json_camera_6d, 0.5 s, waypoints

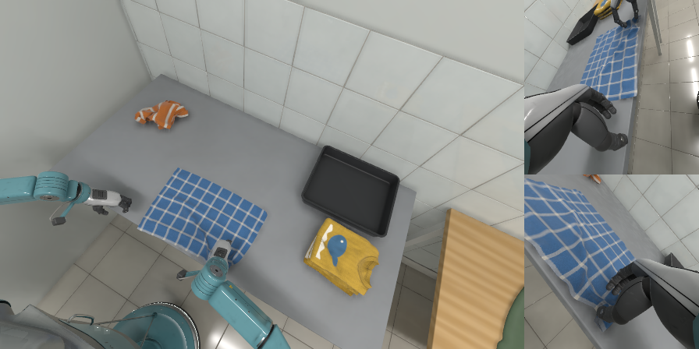R -142 290 833, -9 54 84, 26 -80 54, 35, tips 15 22 124, 21 72 126, 4 72 125. L -522 129 847, -24 51 83, -92 16 -36, 43, tips 15 -18 124, 21 -76 125, 4 -76 126. Base. Camera 1692, 7 -47 -88
{"right": {"position": [-0.142, 0.290, 0.833], "rotation": [-0.962, -0.265, 0.066, 0.258, -0.801, 0.540], "gripper": 0.035, "thumb": [0.015, 0.022, 0.124], "index": [0.021, 0.072, 0.126], "middle": [0.004, 0.072, 0.125]}, "left": {"position": [-0.522, 0.129, 0.847], "rotation": [0.313, 0.847, -0.431, -0.919, 0.156, -0.361], "gripper": 0.043, "thumb": [0.015, -0.018, 0.124], "index": [0.021, -0.076, 0.125], "middle": [0.004, -0.076, 0.126]}, "base": [0.000, 0.000, 0.000]}

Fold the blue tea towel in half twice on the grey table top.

{"right": {"position": [-0.136, 0.286, 0.821], "rotation": [-0.997, -0.035, -0.070, -0.006, -0.858, 0.513], "gripper": 0.035, "thumb": [0.015, 0.021, 0.125], "index": [0.021, 0.072, 0.126], "middle": [0.004, 0.072, 0.125]}, "left": {"position": [-0.523, 0.129, 0.847], "rotation": [0.313, 0.846, -0.431, -0.918, 0.153, -0.365], "gripper": 0.043, "thumb": [0.015, -0.017, 0.124], "index": [0.021, -0.076, 0.125], "middle": [0.004, -0.077, 0.125]}, "base": [0.000, 0.000, 0.000]}
